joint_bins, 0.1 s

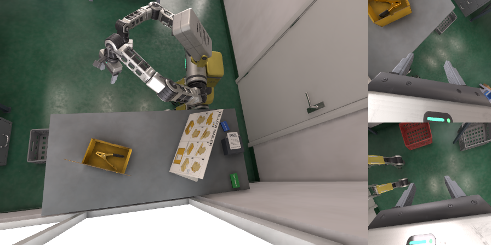R joints 90 35 -77 88 -79 88 -37, 490 -94 122, 0 32 -95, 100 2 1, 73. L joints 137 17 -113 55 113 -101 68, 537 178 367, 28 15 -95, 59 -81 5, 78. Torso joints 355. Base. Camera 351 696 1268, -20 -29 -94, -98 4 19

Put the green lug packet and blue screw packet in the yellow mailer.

128 128 128 127 128 128 128 169 127 128 128 127 128 128 127 181 128 125 128 129
